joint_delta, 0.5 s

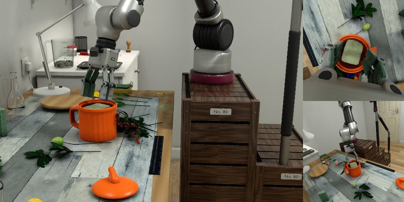R joints -53 28 113 5 20 -8, 657 343 896, 16 27 -95, 84 -54 -1, 67. Camera 396 1659 1220, 6 -97 -25, -100 -7 0

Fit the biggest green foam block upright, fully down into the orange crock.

R501426466490607509545
